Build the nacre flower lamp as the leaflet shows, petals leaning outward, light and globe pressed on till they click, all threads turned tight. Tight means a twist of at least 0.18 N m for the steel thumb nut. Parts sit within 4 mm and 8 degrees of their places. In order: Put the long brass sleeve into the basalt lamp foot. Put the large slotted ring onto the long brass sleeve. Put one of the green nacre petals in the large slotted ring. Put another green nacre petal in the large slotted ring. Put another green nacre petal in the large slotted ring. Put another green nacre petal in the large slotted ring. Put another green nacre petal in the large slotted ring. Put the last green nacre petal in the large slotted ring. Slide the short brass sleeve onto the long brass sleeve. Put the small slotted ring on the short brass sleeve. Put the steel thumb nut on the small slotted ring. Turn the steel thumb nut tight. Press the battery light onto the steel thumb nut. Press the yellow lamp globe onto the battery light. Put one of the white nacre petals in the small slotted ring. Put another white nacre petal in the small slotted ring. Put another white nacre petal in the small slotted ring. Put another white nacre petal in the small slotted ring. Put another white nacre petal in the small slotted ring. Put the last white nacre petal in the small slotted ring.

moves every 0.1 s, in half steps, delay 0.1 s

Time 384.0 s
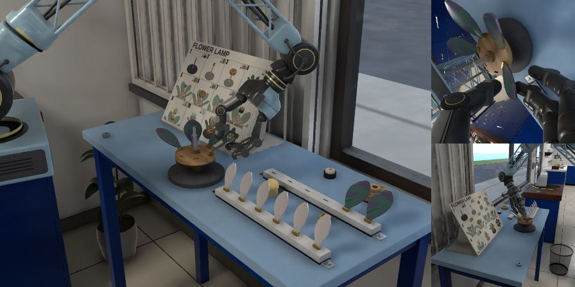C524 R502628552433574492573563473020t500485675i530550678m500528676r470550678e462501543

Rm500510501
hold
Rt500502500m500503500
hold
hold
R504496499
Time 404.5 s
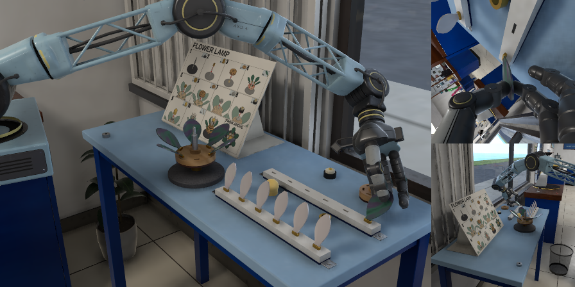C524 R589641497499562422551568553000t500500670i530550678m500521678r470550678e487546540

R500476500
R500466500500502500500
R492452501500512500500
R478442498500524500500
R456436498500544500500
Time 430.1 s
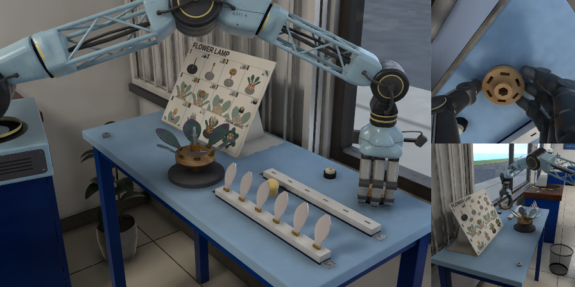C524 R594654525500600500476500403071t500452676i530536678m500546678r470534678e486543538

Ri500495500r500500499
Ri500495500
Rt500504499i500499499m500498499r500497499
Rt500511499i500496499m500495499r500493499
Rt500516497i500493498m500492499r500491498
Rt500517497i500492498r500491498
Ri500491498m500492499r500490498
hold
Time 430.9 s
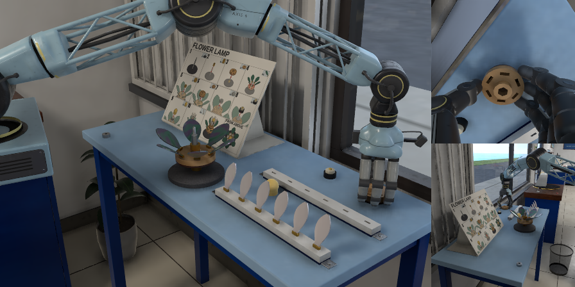C524 R594654525500600500476500403067t500454676i530532678m500544678r470531678e486543538

Ri500491498
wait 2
R500496500
R496486499
R486470498500498500500
R465452500500494500500
R444438506500492500500
R422434517500490500500e442396541
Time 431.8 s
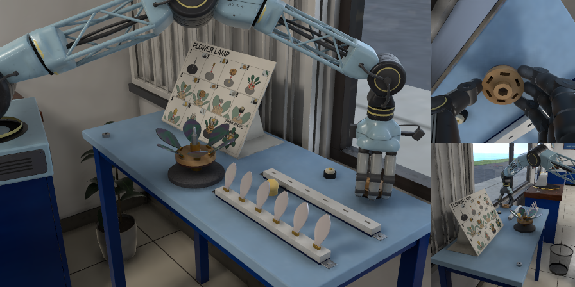C524 R590648525500600500478500403066t500454676i530532678m500544678r470531678e483536539

R406438528500488500500e433394545
R396444536500486502500e426396540
R389446539500486502500
R387450543498486502500
R384454547498486502500
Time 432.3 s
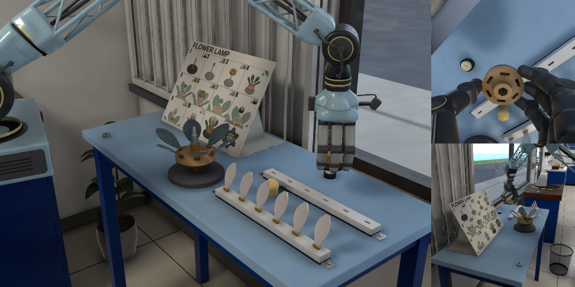C524 R565632533501600501489501401066t500454676i530532678m500544678r470531678e464506548

R384456545499486504500
R385456543499486504500
R386458545500486502500
R384458545500486502500
R383460542499486504500
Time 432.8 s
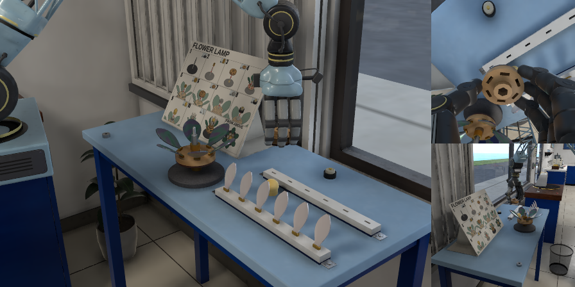C524 R533620545502600501502501400066t500454676i530532678m500544678r470531678e439483552

R383464540499486504500
R381468542499486504500
R381474540500486502500
R388486535500488502500
R400500527500490502500
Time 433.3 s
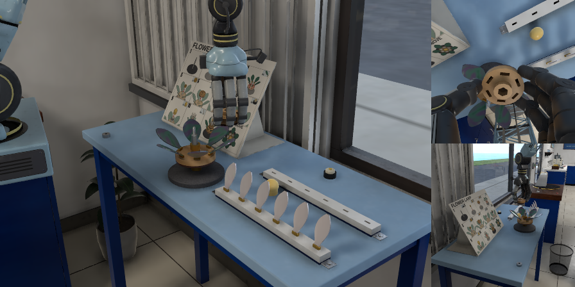C524 R500611556501600501516501401066t500454676i530532678m500544678r470531678e412467548

R424514519
R449522511500498502500
R475520504
R492512501
hold
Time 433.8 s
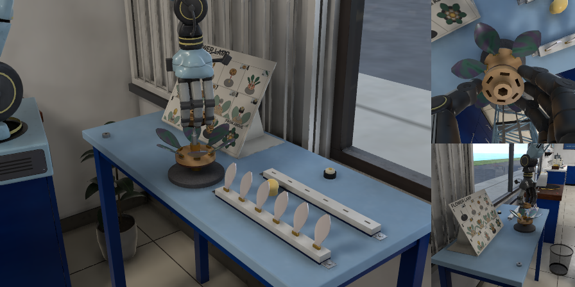C524 R482615561501600500520500402066t500454676i530532678m500544678r470531678e403463545

hold
R500500500
hold
hold
R502504500498502502500
R502508500497506504500
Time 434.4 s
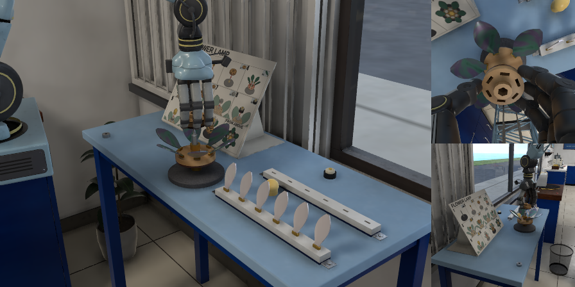C524 R482615561500600500520500402066t500454676i530532678m500544678r470531678e403463545

R502518502497508504500
R500526500500506502500
R500530500
R500528500
R500526500
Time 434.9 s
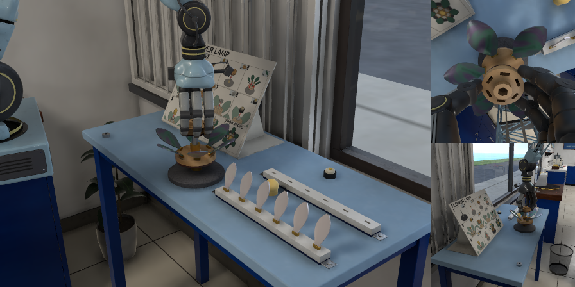C524 R482622561498600499516499401066t500454676i530532678m500544678r470531678e408466549

R498526500500498500500
R500526500500492500500
R502528500500490500500
R500522500500492498500
R500512500500494498500
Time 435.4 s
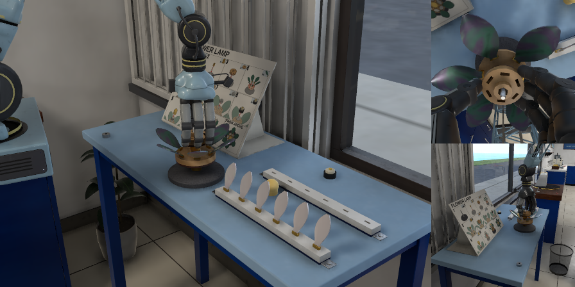C524 R482629561498600499521499402066t500454676i530532678m500544678r470531678e413469553

Rr500489498
R502502500
hold
hold
R500500500
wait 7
Rt500512499i500494499m500494500r500491498
Rt500504500i500498500m500498500r500497500
R502500500t500499500i500501500m500501500r500501500
hold
Rt500499500i500501500m500501500r500501500
Ri500501500m500501500
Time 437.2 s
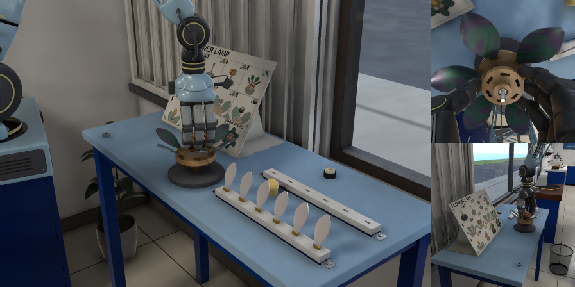C524 R482630561498600499523499403070t500452676i530533678m500545678r470533678e414469553

Rt500497500i500503500m500503500r500502500
Rt500493500i500510500m500506500r500509500
Rt500489500i500516500m500509500r500517499
Ri500517500m500509500r500520499
Rt500495500m500506500r500513500
Rt500499500m500502500r500505500
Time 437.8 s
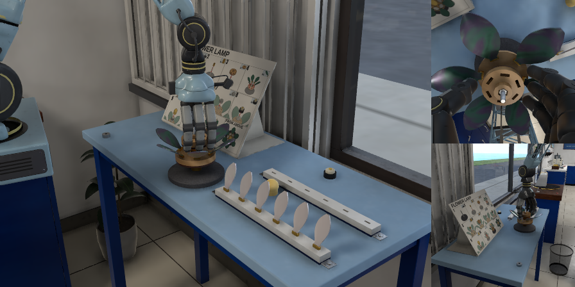C524 R482630561498600499523499403089t500442676i530550678m500555678r470551678e414469553

Rt500501500m500499500
R500494500t500502500m500498500
R500484500
R500464500t500502500m500498500
R500446500
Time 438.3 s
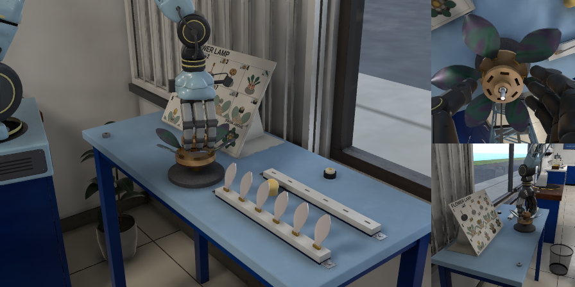C524 R482628561498600499523499403088t500443676i530553678m500555678r470553678e413468552

R500448498
R500460500
R500480500
hold
hold
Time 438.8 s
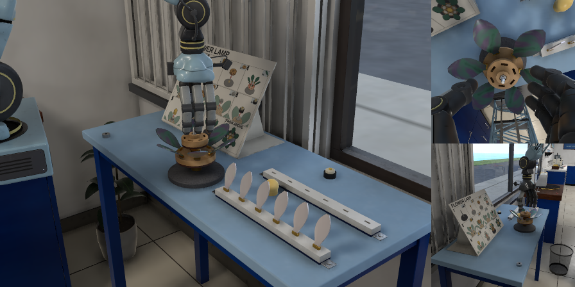C524 R482617561499600499523499403086t500444676i530553678m500554678r470553678e405464547

hold
R500500500i500501500r500501500
Rt500495502i500510501m500505502r500510501
Rt500486504i500531499m500517503r500531499
Rt500470501i500551492m500527501r500556488
Rt500472499i500549486m500525499r500551484
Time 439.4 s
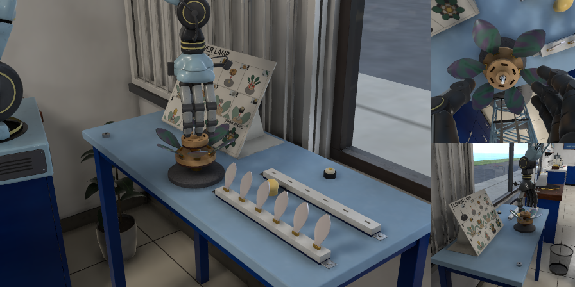C524 R482617561498600499523499403107t500435679i530574679m500565681r470574679e405464547

Rt500478497i500536483m500520497r500535483
Ri500520487r500516489
Ri500513490r500510493
Rt500497499r500506495
R500498502t500500499m500498500r500504497
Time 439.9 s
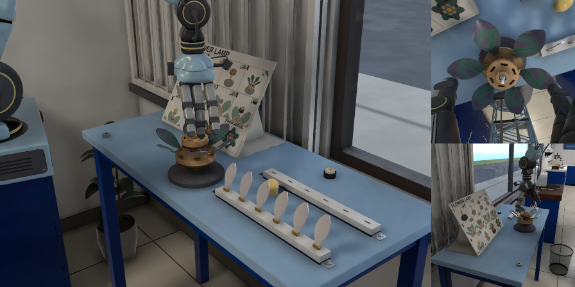C524 R482617561498600499523499403152t500409676i530622659m500590678r470622659e405464547

R491494505t500505500m500495500
R480488511t500508500m500492500
R463482528t500510500m500491500
R445482545t500510500m500490500
R431492559t500509500m500490500
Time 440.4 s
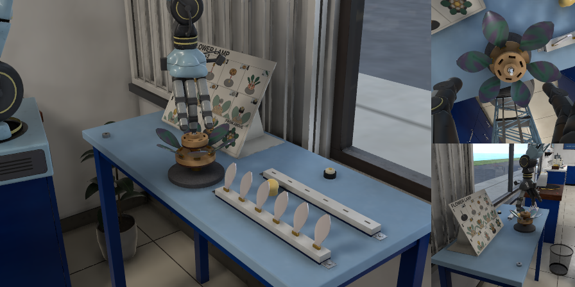C524 R476615565499600499523499403138t500418676i530624657m500579679r470625657e401463545

R423502568t500507499m500489499
R422508574500500500500t500506499m500489499
R422514574t500506500m500489500
R422518574500500500500t500507500m500490500
R422522574500500500500t500508500m500489500
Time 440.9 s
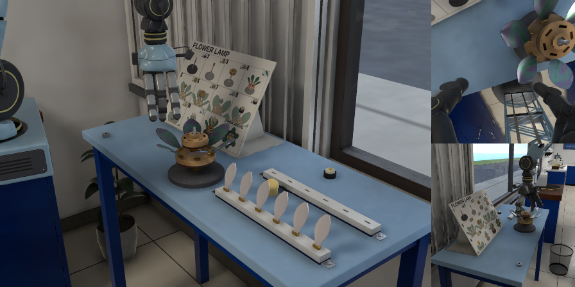C524 R455616585499600498522499403111t500428676i530624657m500563678r470625657e391460546

R422522576t500509500m500489500
R424524574t500509500m500489500
R424526574t500509500m500489495
R426528574t500509500m500488490
R426530574500500498500t500509499m500489485
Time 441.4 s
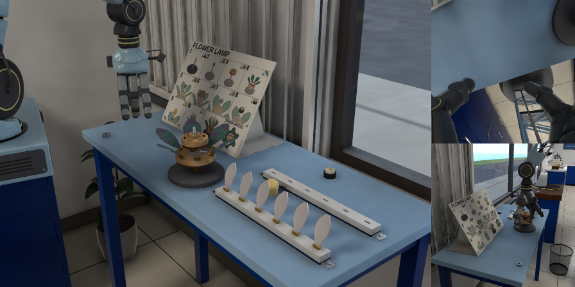C524 R434623605500600498522498403081t500440676i530624657m500545675r470625657e385462555

R426532574t500509500m500490487
R426536572t500509498m500497493
R431540569t500510493m500497497
R438548566t500511488m500499499
R443554561t500511484
